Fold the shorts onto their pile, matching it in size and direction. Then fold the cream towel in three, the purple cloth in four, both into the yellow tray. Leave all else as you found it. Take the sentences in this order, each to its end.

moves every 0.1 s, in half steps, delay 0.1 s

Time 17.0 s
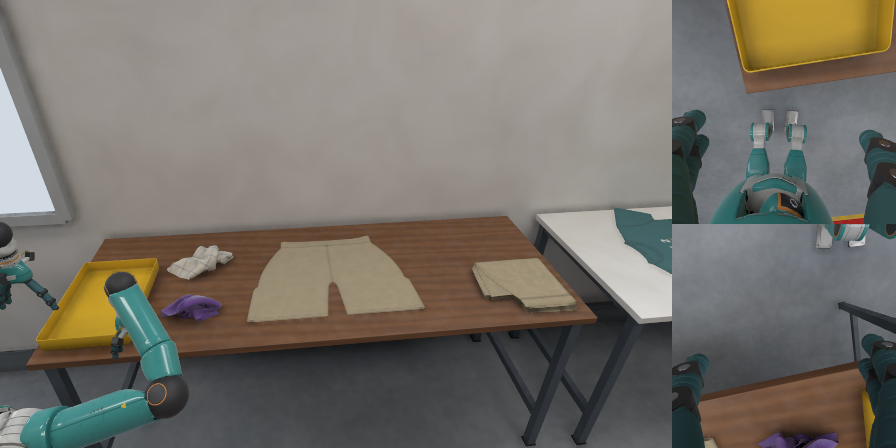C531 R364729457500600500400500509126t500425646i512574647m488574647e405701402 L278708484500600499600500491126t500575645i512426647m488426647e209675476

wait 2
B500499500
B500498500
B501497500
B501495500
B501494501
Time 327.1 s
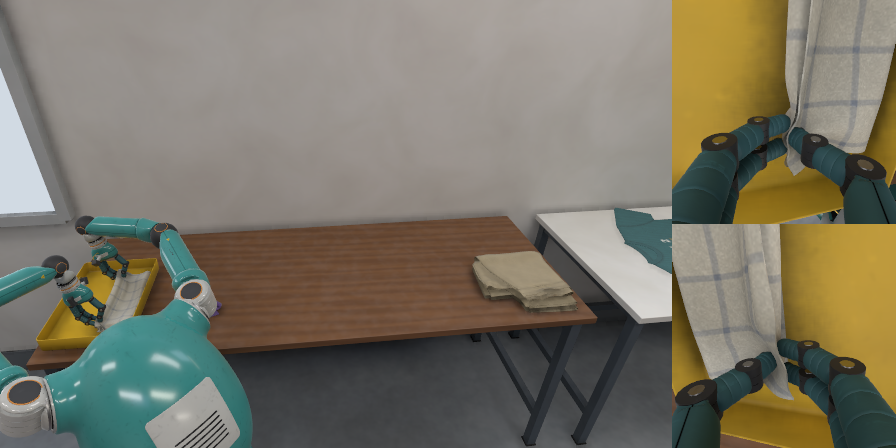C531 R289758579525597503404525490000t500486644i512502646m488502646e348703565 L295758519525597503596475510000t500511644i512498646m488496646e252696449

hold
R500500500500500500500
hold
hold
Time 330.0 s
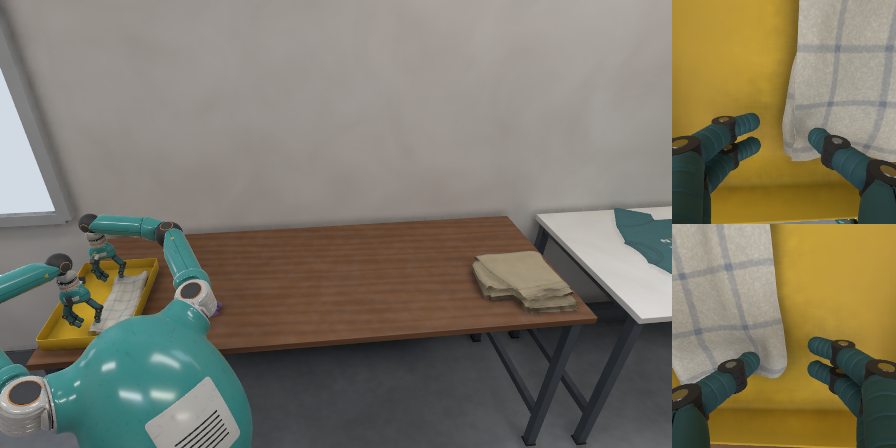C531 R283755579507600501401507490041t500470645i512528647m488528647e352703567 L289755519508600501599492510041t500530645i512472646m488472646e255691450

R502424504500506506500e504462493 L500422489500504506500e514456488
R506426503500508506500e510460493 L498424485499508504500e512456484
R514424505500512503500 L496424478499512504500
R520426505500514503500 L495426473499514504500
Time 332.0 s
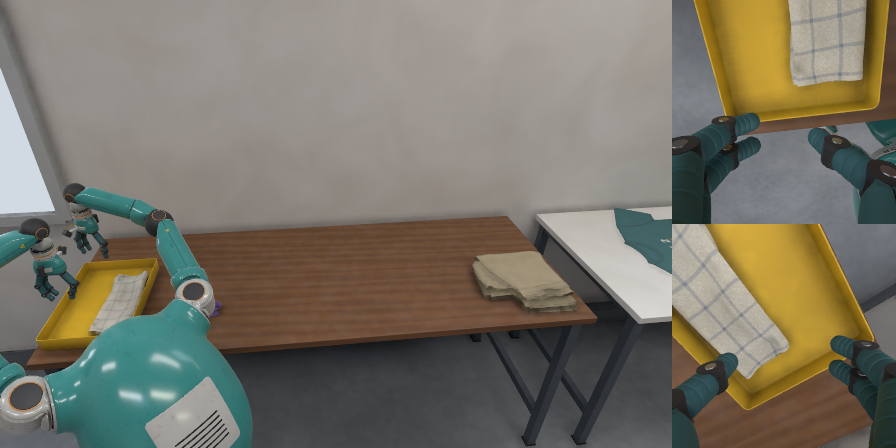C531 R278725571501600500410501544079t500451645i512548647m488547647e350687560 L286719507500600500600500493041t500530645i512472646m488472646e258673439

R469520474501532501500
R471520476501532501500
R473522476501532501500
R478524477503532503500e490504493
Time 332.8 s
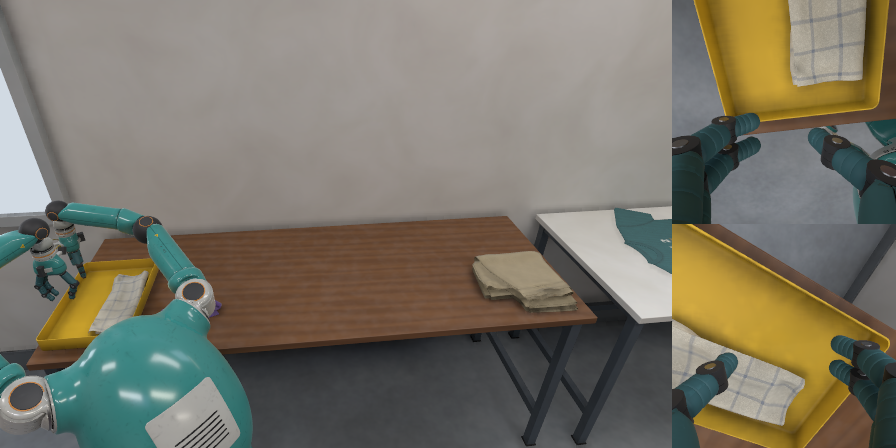C531 R266735561499600503441497581080t500451645i512548647m488547647e341690555 L286719507500600500600500493041t500530645i512472646m488472646e258673439

R484530479503530503500
R485532481503532503500
R485534481503532503500
R488532484503530503500
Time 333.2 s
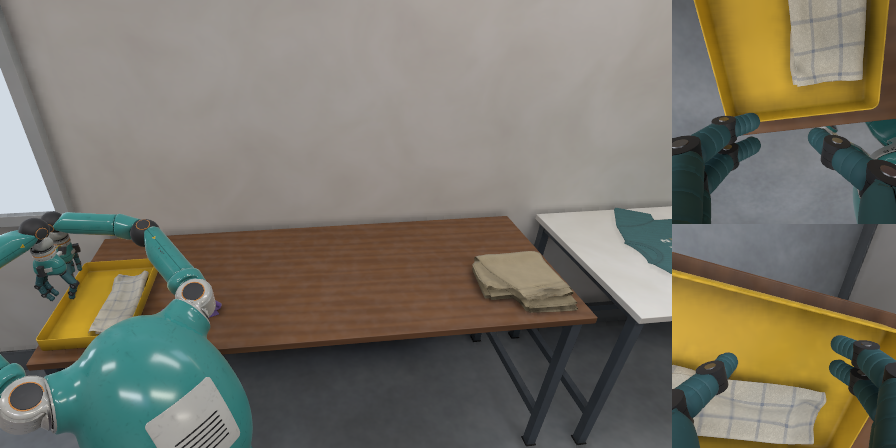C531 R263742557498600507462493592080t500451645i512548647m488547647e339692554 L286719507500600500600500493041t500530645i512472646m488472646e258673439

R494518492503518503500
R498506496501506501500
R500500500
hold
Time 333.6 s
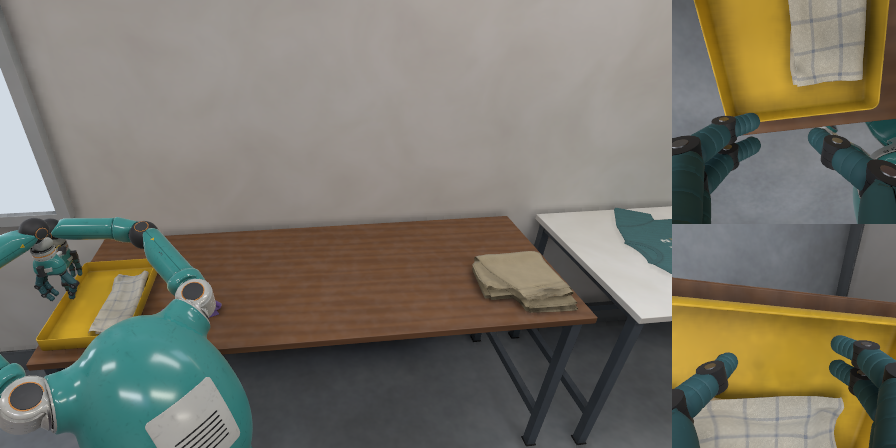C531 R261745555497600509473491596080t500451645i512548647m488547647e338694554 L286719507500600500600500493041t500530645i512472646m488472646e258673439

R504500501t500496500i500504500m500504500
R523500499499502499500t500488500i500512500m500512500
R544498500496506499500t500480500i500518500m500520500
R552498499494508497500t500485500i500516499
R551500501494506497500i500509499e544486529
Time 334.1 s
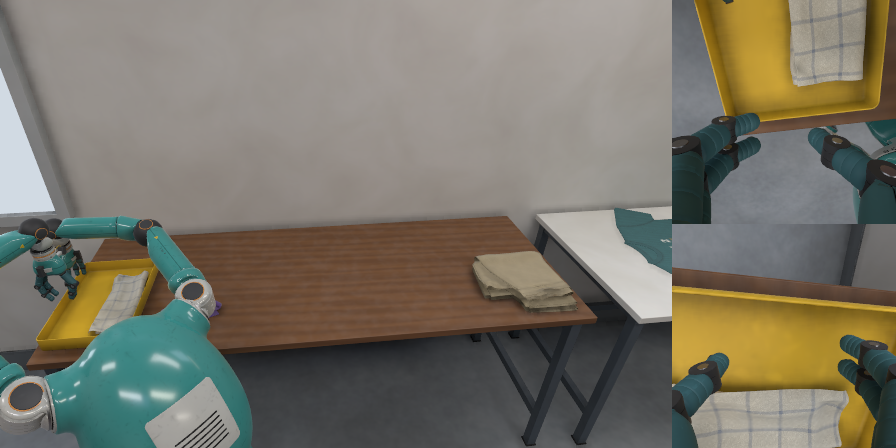C531 R266745555498600507475493597103t500439646i512559647m488559647e342693557 L286719507500600500600500493041t500530645i512472646m488472646e258673439

R550500499494506497500t500497500e545488528
R550498499493508499500t500499500
R547500499494508497500
R547500499496506499500
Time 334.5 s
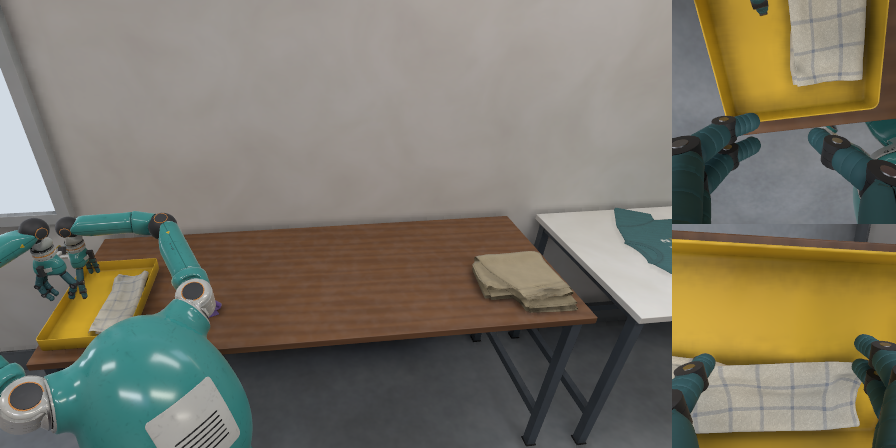C531 R277745554499600503480497598120t500431646i512567647m488568647e352691564 L286719507500600500600500493041t500530645i512472646m488472646e258673439

R545502498496506499500
R544504497496506499500
R544512497499504499500
R542520498500504500500
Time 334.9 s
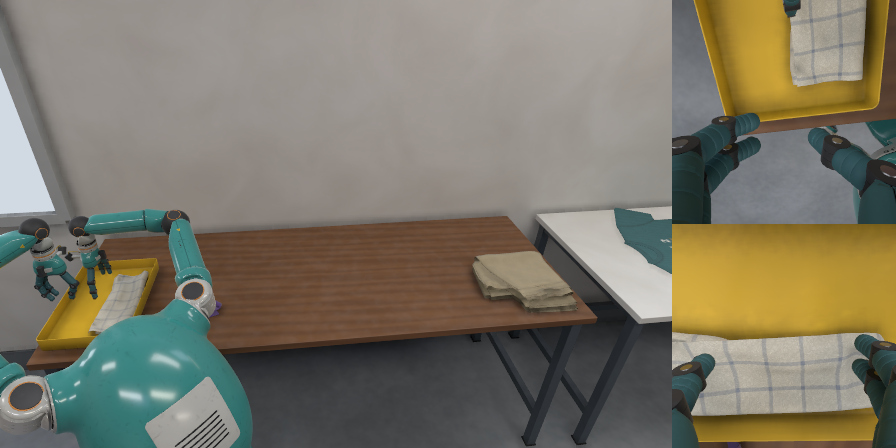C531 R287746554500600500485500599120t500431646i512567647m488568647e361691569 L286719507500600500600500493041t500530645i512472646m488472646e258673439

R541526497500504500500
R539532495501504499500
R538538497501504499500
R535538497
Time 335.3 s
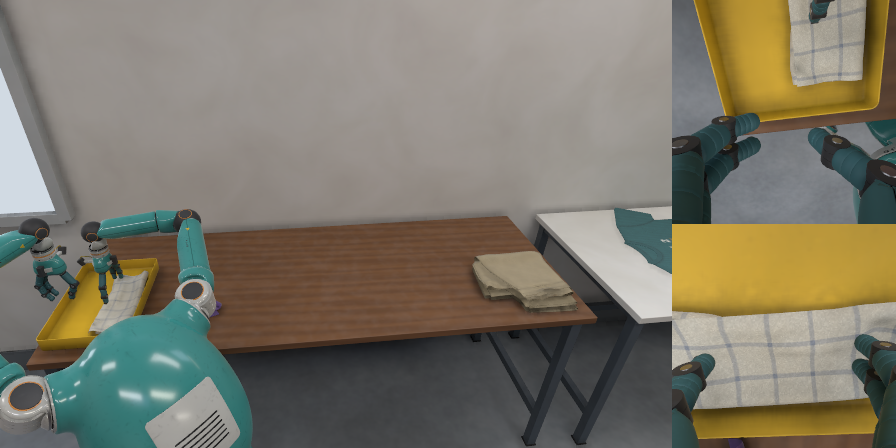C531 R297751553500600501488499599120t500431646i512567647m488568647e369693572 L286719507500600500600500493041t500530645i512472646m488472646e258673439

R521524498500502500500
Re504492498
R500500500
hold
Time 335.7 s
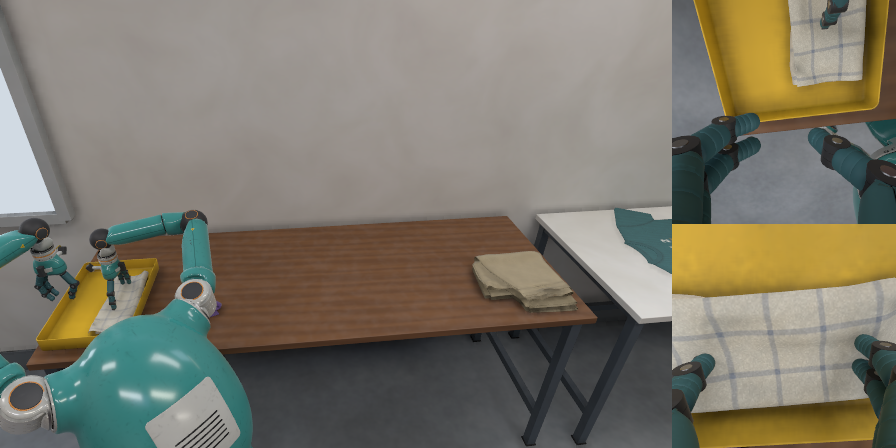C531 R301757552500600501490499599120t500431646i512567647m488568647e373694574 L286719507500600500600500493041t500530645i512472646m488472646e258673439

hold
R500504500
R500506500
R500508500
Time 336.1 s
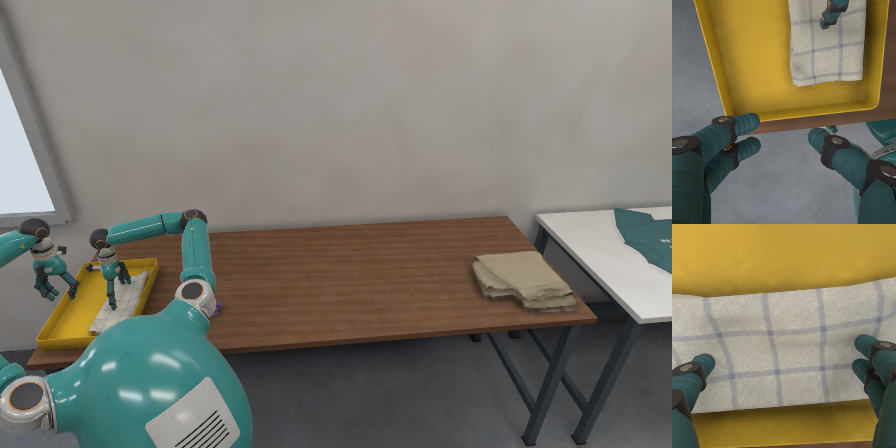C531 R302757552500600501489499599120t500431646i512567647m488568647e373694573 L286719507500600500600500493041t500530645i512472646m488472646e258673439

R500508500
R500510500
R500508500
R500508500
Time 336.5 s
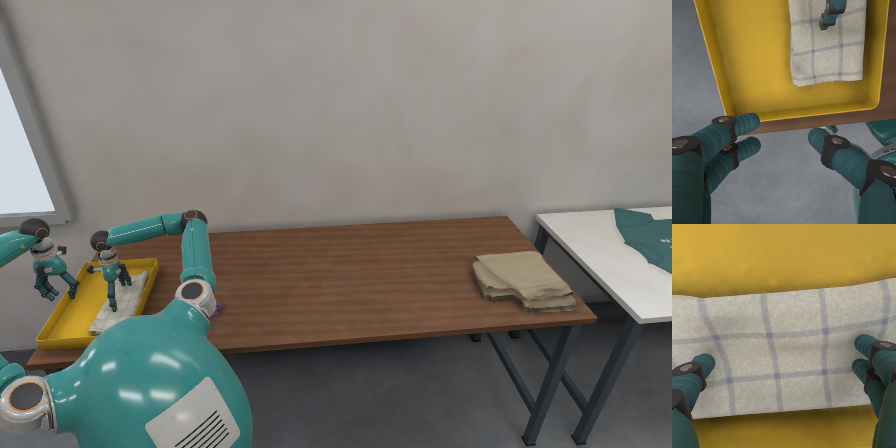C531 R302759553500600501490499599120t500431646i512567647m488568647e373695574 L286719507500600500600500493041t500530645i512472646m488472646e258673439

R500508500
R500508500
R501508499
R501508499
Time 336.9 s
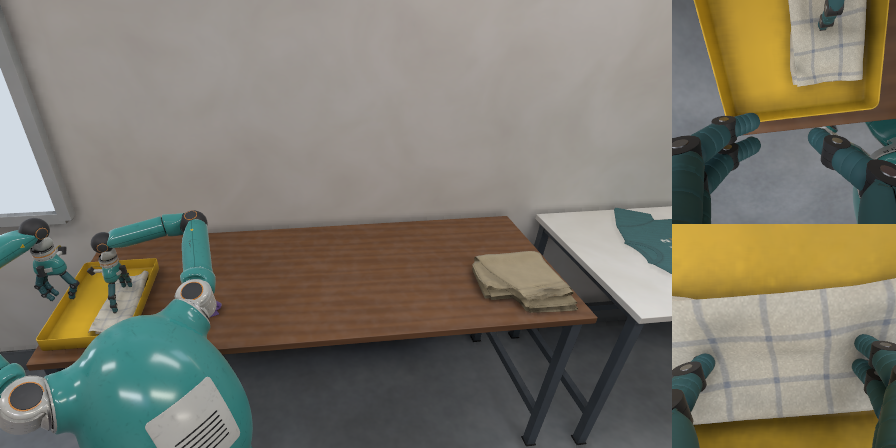C531 R302760553500600501490499599120t500431646i512567647m488568647e373695574 L286719507500600500600500493041t500530645i512472646m488472646e258673439

R500508500
R500510500
R500510500
R500508500
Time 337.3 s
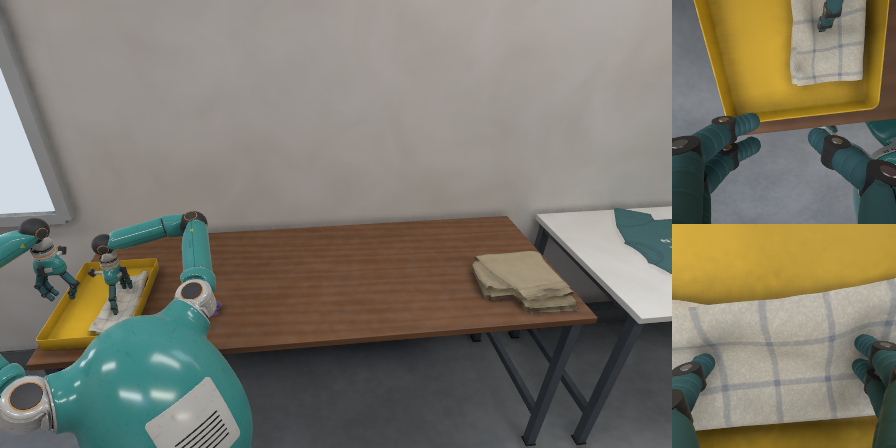C531 R302762552500600501490499599120t500431646i512568646m488568647e373696574 L286719507500600500600500493041t500530645i512472646m488472646e258673439

R500500500
hold
hold
Ri500501500
hold
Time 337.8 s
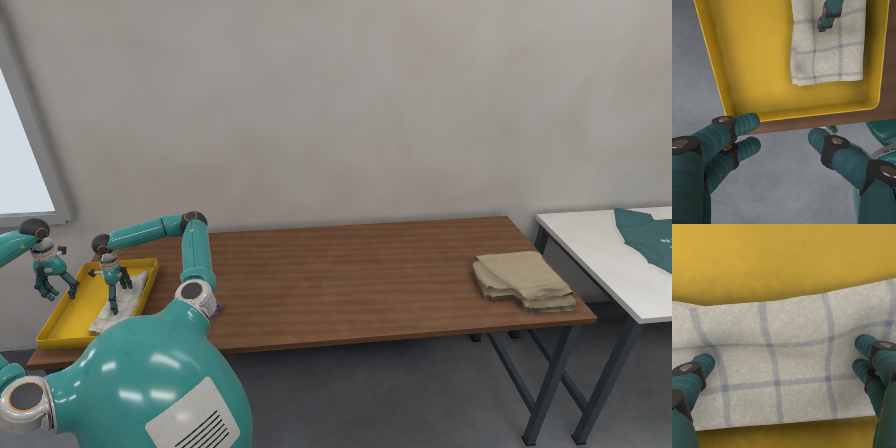C531 R302762552500600501490499599121t500431645i512568646m488568647e373696574 L286719507500600500600500493041t500530645i512472646m488472646e258673439

hold
Rt500501500
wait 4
Ri500500501
hold
Ri500499500
Ri500499500
R503502500
R506502497
R508502494
R508502494
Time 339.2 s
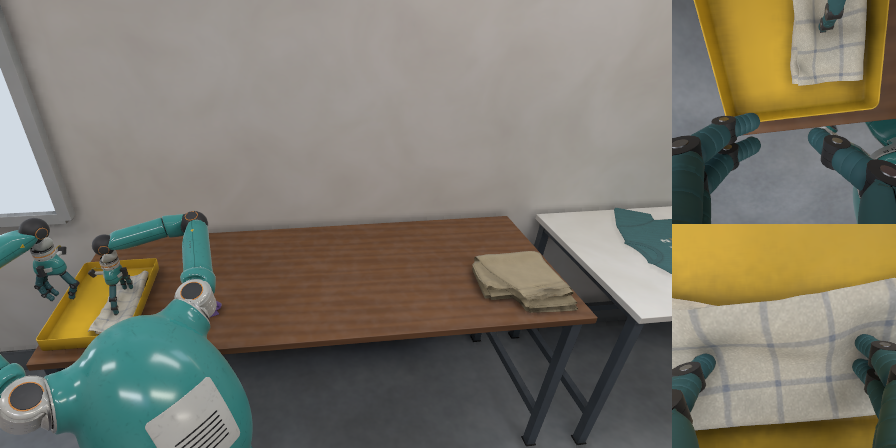C531 R302762552500600501489499599120t500431645i512568647m488568647e373696574 L286719507500600500600500493041t500530645i512472646m488472646e258673439

R508502494
R510502493
R508502491i500499500
R507502490t500500501
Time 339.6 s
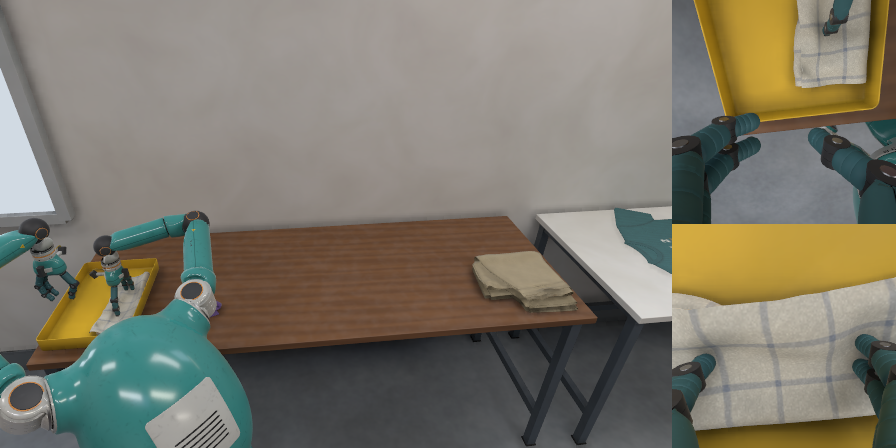C531 R304762550500600501490499599120t500431645i512568647m488568647e375696574 L286719507500600500600500493041t500530645i512472646m488472646e258673439

R505502488
R505502488
R505502491t500499500
R504502490
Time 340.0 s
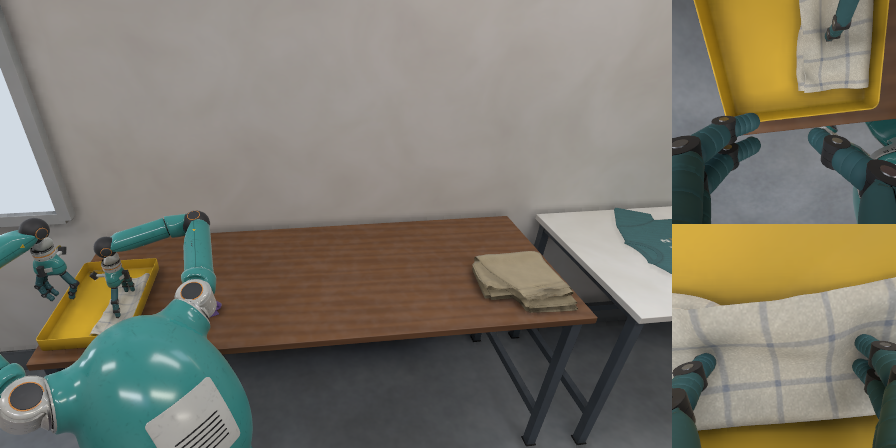C531 R305762548500600501490499599120t500431646i512568647m488568647e375696575 L286719507500600500600500493041t500530645i512472646m488472646e258673439

R504502487500500500500
R504502487
R504502490
Rt500500499i500500499
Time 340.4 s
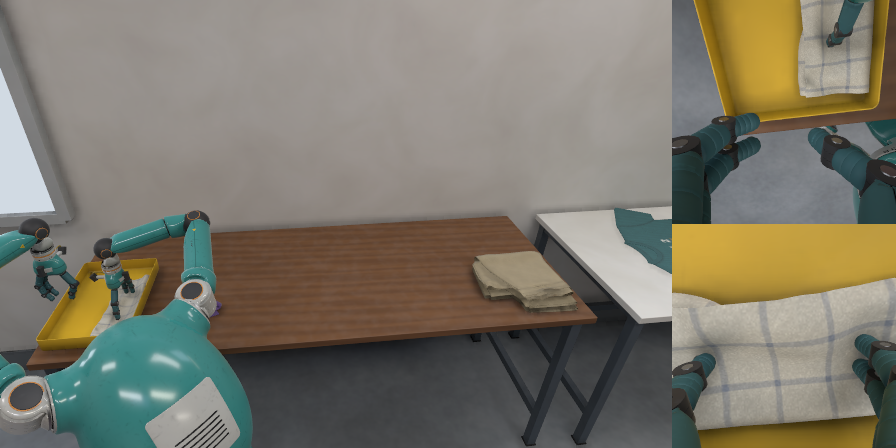C531 R306762546500600501490499599120t500431646i512568647m488568647e375696574 L286719507500600500600500493041t500530645i512472646m488472646e258673439

hold
hold
hold
R496468502500494500500t500507500i500491501m500494500 L500512503500498497500
R490438505499488499500t500513500i500486501m500488500 L500524503500494494500t500494499i500504500m500504500
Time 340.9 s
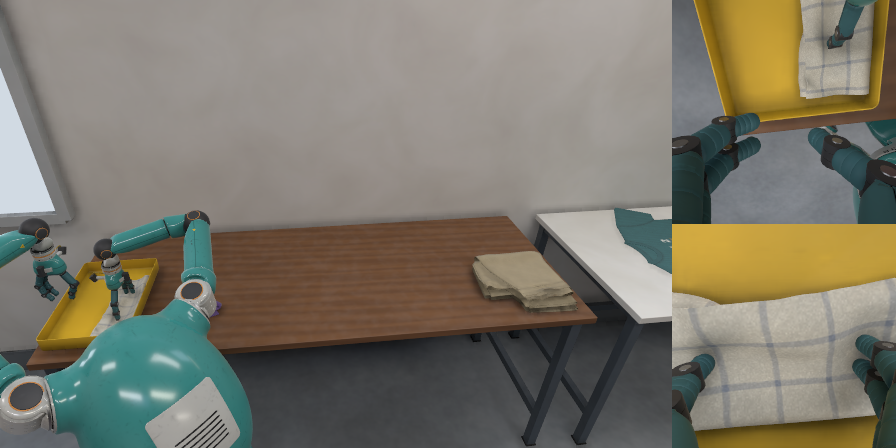C531 R306762546500600501490499599120t500431645i512568646m488568647e375696574 L286719507500600500600500493041t500530645i512472646m488472646e258673439

R488438508499486499500i500486501m500489500 L500528503500492492500t500498500i500502500m500502500
R486456509499482499500t500507500i500488500m500489500 L500524503500494492500t500493499i500505499m500505499
R486472515499476499500t500505500i500488500m500489500 L500522503500496494500t500501500i500499500m500499500
R487478518496470499500t500504500i500488500m500489500 L500520503500496497500t500501501i500500501m500499501
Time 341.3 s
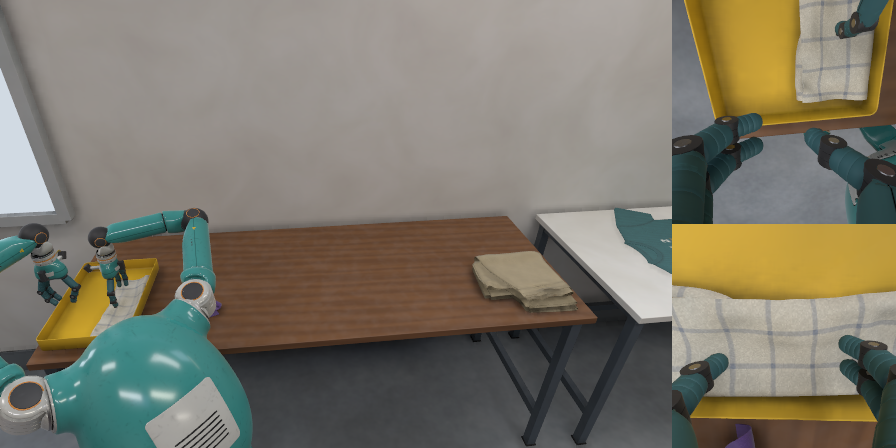C531 R304751547501600500479500598094t500443645i512553647m488555647e374692573 L286724507505600500600495498034t500526645i512474646m488475646e256677439

R485484522494468497500t500506500i500488500m500489500 L500518503500496497500i500499501
R484486523497468497500t500508500i500488500m500488500 L502516504500498494500
R484488523497468497500t500509500i500488500m500488500e486498495 L500516503500498494500
R483490525497468497500t500509500i500488500m500488500e486498495 L501514501501496496500
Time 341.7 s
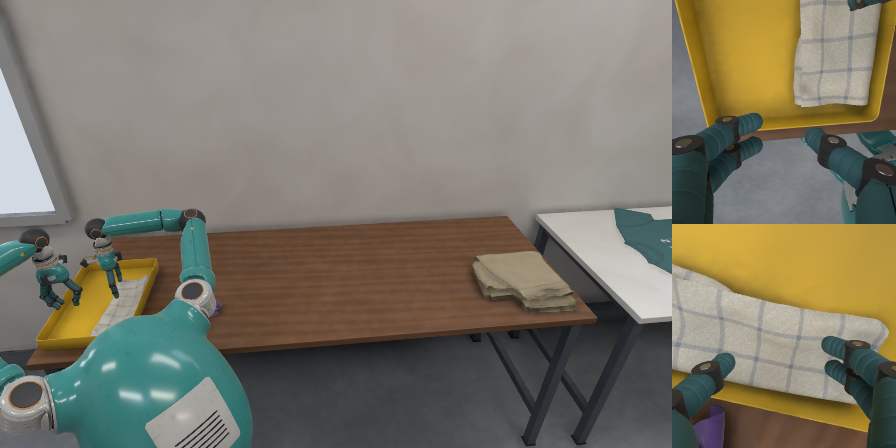C531 R301747551503600497457504590073t500450645i512538647m488542647e372693573 L287728508508600500600492500036t500527646i512474647m488474647e254679439

R484492526496468499500t500509500i500495500m500488500e483500495 L501514501500496497500
R484494526496468499500t500511500i500495500m500495500 L501514501500498497500
R484496526497468497500t500512500m500495500 L502516504501496496500
R484496523497468497500t500508500i500499500m500499500 L502514504501496496500
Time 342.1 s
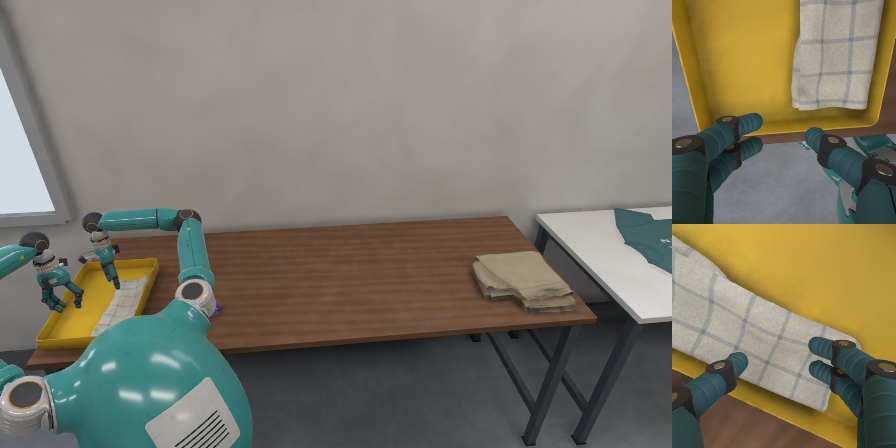C531 R297745557505600494437508577050t500462645i512528647m488529647e368693572 L287731508511599500599489503036t500527646i512474647m488474647e253681439

R484498521496468496500t500509498i500491498m500490498 L501514501500498494500
R485500519497470494500t500503500i500499500m500499500 L503516500500498494500
R485502516498470496500t500506499i500496499m500495499 L501516501501498496500
R486502515500468494500t500500501i500503501m500503501 L501516501501498496500
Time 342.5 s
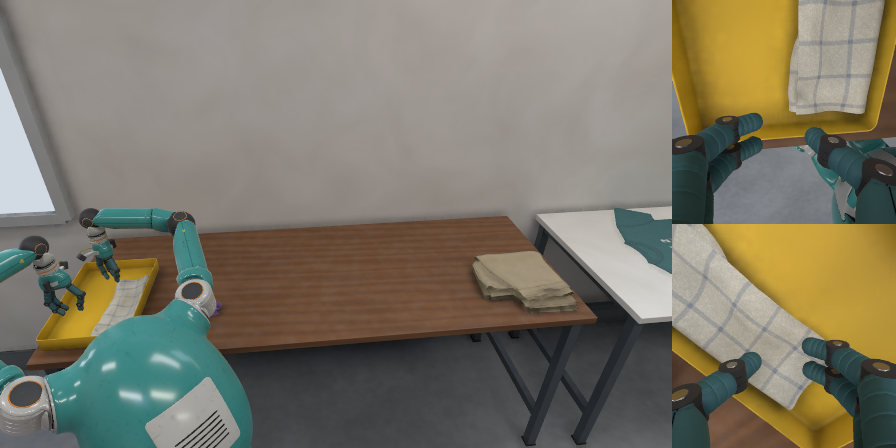C531 R294744562510599493420512559033t500472645i512523646m488523646e363695570 L288735509515599500599485505036t500527646i512474647m488474647e252683439

R486502515500468494500 L504516501501498496500
R486502515498468493500 L504518501500498494500
R486502515498470493500 L503518503500498494500
R486504515500470494500i500501500 L503516503501498496500e497504497
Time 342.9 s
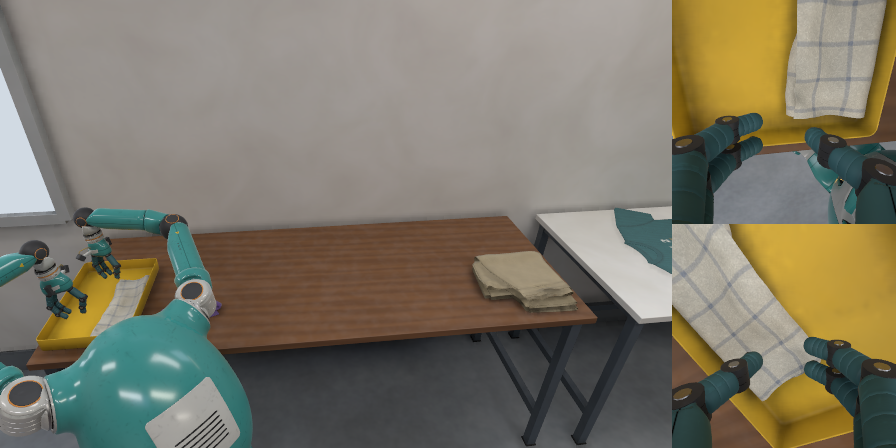C531 R291744565516599495409517538035t500473645i512525647m488525647e357696568 L288738509518598501598482506036t500527646i512474647m488474647e251686439

R488504513500468494500 L504516501501498496500
R486506512497468494500 L504516501501498496500
R486508512498468493500 L504518501500496494500
R488508510500468494500 L504518501500496494500
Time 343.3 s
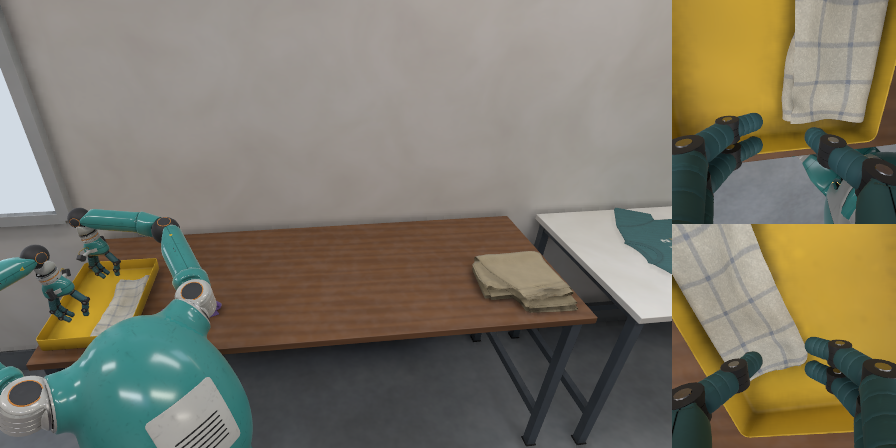C531 R288745568521598497404521516036t500473645i512526647m488526647e350697565 L289742510522598502597478508036t500527646i512474647m488474647e250687439

R489510509500468494500 L506518500500498494500
R491510510500472494500e478500485 L504516501
R492506506498482496500 L503510503501500499500
hold
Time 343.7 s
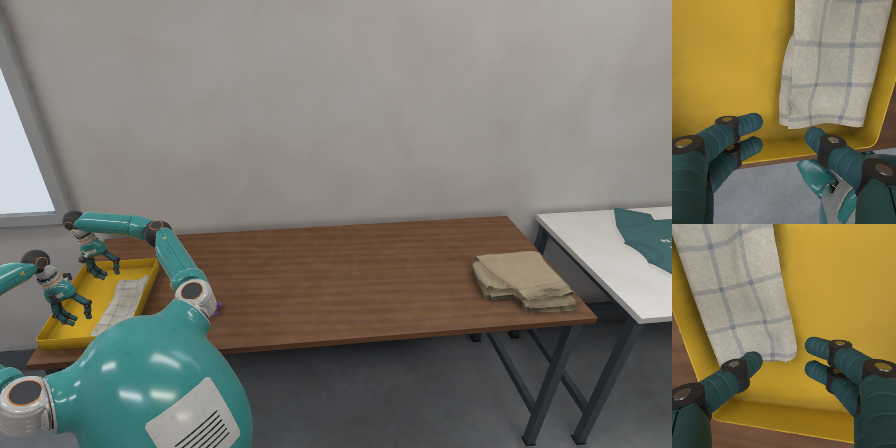C531 R286747571526597502404526493036t500473645i512526647m488526647e345698562 L291746510525597502596475510036t500527646i512474647m488474647e249690439

R500500500
hold
R500502500
R500510500 L500508500500500497500
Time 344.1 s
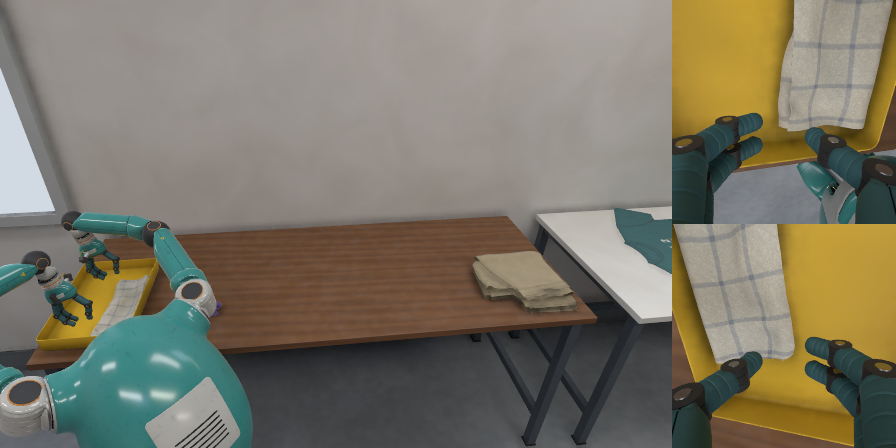C531 R286747571526596502404526490036t500473645i512526647m488526647e345698561 L291746510525597503596474510036t500527646i512474647m488474647e249690439

R500518500501500499500 L501516501
R501522501501500496500 L504520501500500497500
R501522501 L506520503500500497500
R501520501500500497500 L506518503501498496500
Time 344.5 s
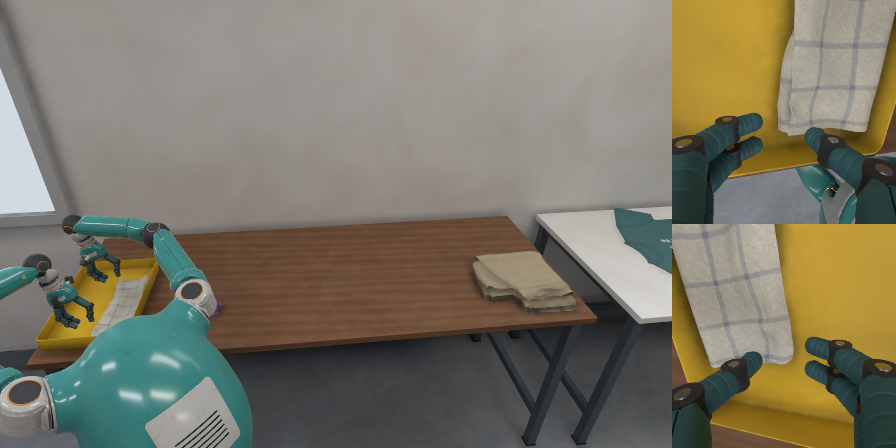C531 R286751571528596503405528490036t500473645i512526647m488526647e344700561 L291749510527596503596473510036t500527646i512474647m488474647e248692439

R501520501 L507516504501498496500
R503520500501500499500 L507516501500500497500
R504518501501500499500 L507516501500500497500
R506518503500500497500 L509516502500500497500
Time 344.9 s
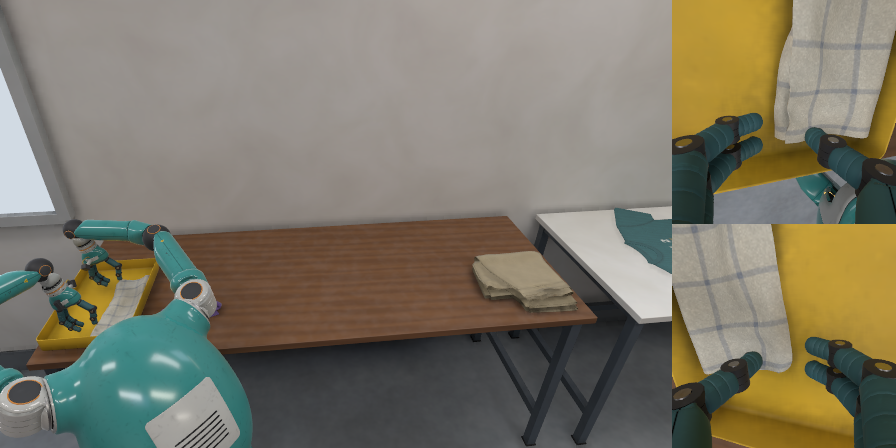C531 R286756571529596503405529490036t500473645i512526647m488526647e344702562 L293753511530595503595470510036t500527646i512474647m488474647e248695439

R507518501500500497500 L510516501500500497500
R510518501500500497500 L513516501500500497500
R513516501500500497500 L513512501501500496500
R514510502 L514506502
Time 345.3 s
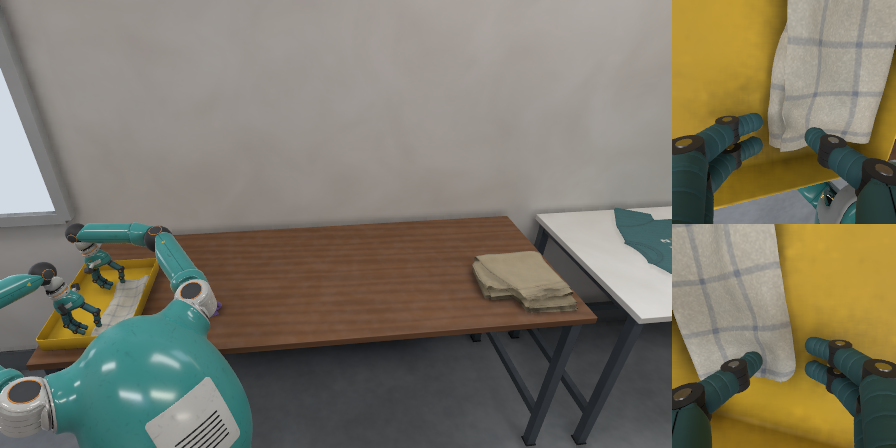C531 R288759572531595503406531490036t500473645i512526647m488526647e345704563 L295756511532595503594468510036t500527646i512474647m488474647e248697440

R514502502501500499500 L516502504
R517500502 L519500503
R520500502 L520500502e506492508
R520500502 L520500502e507490510
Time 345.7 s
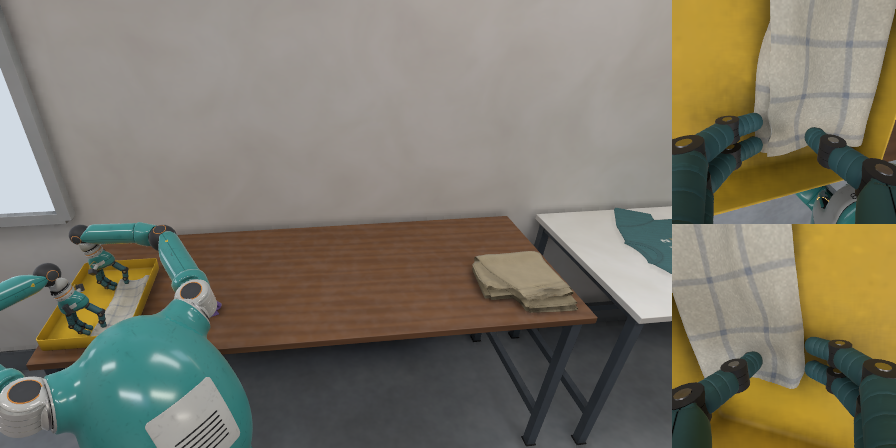C531 R292760572532595504406532491036t500473645i512526647m488526647e348705565 L299757511533594503594467510036t500527646i512474647m488474647e248698442

R517498502 L520500502
R510500501 L514500502
hold
R500500500 L500500500
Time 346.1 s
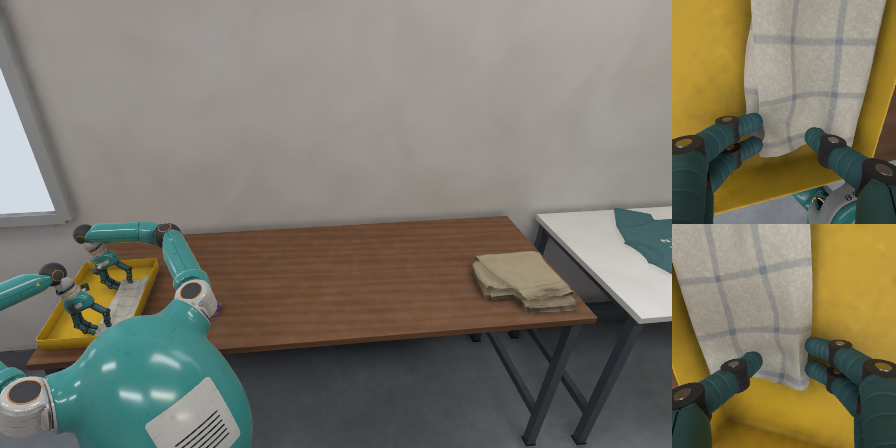C531 R295760572532595504406532491036t500473645i512526647m488526647e351704567 L303757512533594503594467510036t500527646i512474647m488474647e249696443

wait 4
R499500499
hold
hold
hold
